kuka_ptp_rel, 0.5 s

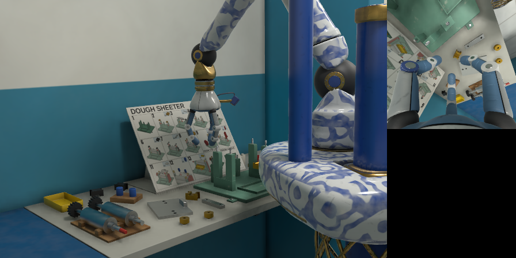R joints -56 20 -6 122 3 39 -95, 300 293 176, 1 0 -100, -80 60 -1, 42, tips 0 -30 146, 25 14 147, -24 14 147. Torso joints 591. Base. Camera -976 555 407, 97 -17 -15, -18 -98 -3

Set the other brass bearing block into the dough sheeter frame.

PTP_REL {A1 -3.40, A2 17.38, A3 4.17, A4 -4.14, A5 -1.24, A6 -13.13, A7 3.46}
